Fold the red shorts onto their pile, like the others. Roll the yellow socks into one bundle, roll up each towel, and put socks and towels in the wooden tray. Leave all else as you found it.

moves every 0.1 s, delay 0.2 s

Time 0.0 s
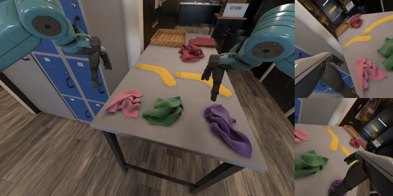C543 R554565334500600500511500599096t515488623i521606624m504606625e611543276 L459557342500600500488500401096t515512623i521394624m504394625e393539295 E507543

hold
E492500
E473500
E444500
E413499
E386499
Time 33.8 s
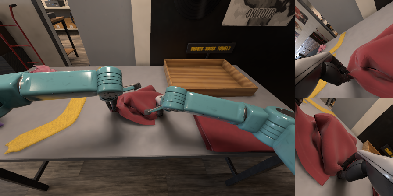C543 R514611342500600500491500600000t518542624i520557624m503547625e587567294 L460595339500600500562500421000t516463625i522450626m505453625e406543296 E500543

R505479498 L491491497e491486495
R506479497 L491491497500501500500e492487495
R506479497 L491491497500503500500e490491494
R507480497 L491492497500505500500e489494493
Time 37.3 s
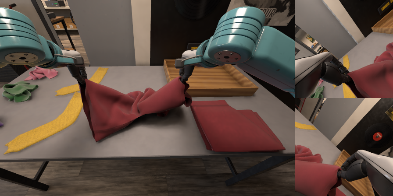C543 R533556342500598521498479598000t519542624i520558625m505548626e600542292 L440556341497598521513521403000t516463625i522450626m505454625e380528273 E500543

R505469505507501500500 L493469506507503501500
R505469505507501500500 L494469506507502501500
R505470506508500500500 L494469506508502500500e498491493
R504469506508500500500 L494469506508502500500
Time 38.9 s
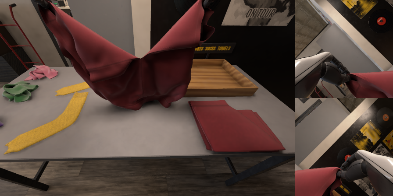C543 R541502354500579562500438579000t519542624i520558625m505548625e598521290 L430502354498578562501562422000t516463625i522450626m505454625e380517268 E500543

R501476505507500501500 L498475505507501500500
R500482504505500500500 L499482503505501500500
R500491502503500500500 L499491502
hold
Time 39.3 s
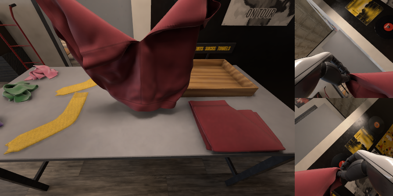C543 R541490357500572569501431572000t519542624i520558625m505548625e596518290 L429490357499572570500570428000t516463625i522450626m505454625e381515270 E500543

R501500500
hold
hold
hold
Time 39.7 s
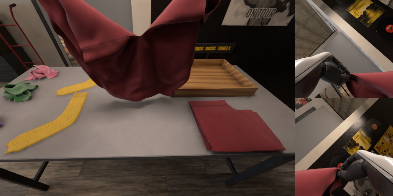C543 R541488357500571571501429571000t519542624i520558625m505548625e596518290 L429488357500571571500571429000t516463625i522450626m505454625e382515270 E500543

hold
hold
hold
hold
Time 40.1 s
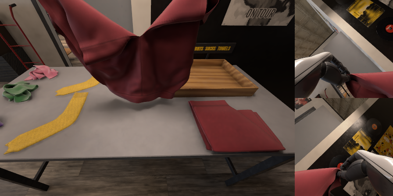C543 R541488357500571571501429571000t519542624i520558625m505548625e596518290 L429488357500571571500571429000t516463625i522450626m505454625e382515270 E500543

hold
hold
hold
hold
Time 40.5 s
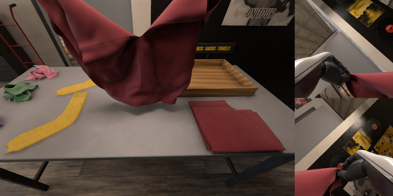C543 R541488357500571571501429571000t519542624i520558625m505548625e596518290 L428488357500571571500571429000t516463625i522450626m505454625e382515270 E500543

hold
hold
hold
hold
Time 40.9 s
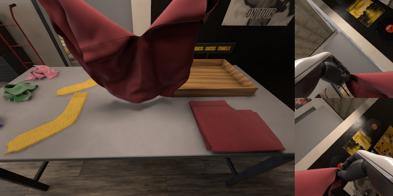C543 R541488357500571571501429571000t519542624i520558625m505548625e596518290 L428488357500571571500571429000t516463625i522450626m505454625e382515270 E500543

hold
hold
hold
hold
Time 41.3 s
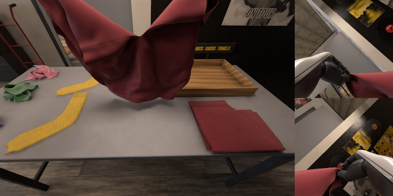C543 R541488357500571571501429571000t519542624i520558625m505548625e596518290 L428488357500571571500571429000t516463625i522450626m505454625e382515270 E500543

hold
hold
hold
hold
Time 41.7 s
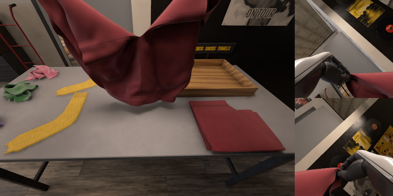C543 R541488357500571571501429571000t519542624i520558625m505548625e596518290 L428488357500571571500571429000t516463625i522450626m505454625e382515270 E500543

hold
hold
hold
hold
